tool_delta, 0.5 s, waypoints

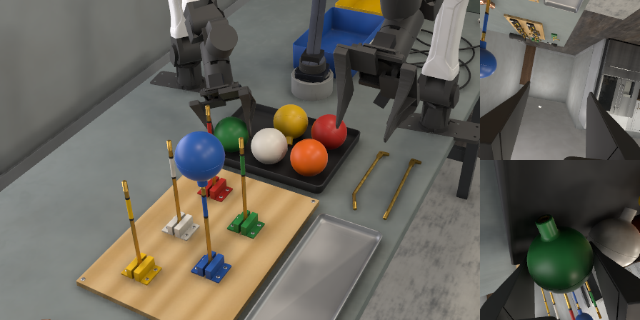R -53 803 1153, 13 69 -71, 98 -19 0, 74. L 163 579 838, -46 41 -79, 86 1 -50, 75. Camera 842, -3 60 80, 100 4 0

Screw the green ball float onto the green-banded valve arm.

R432527465492492500496 L500500500500500500499
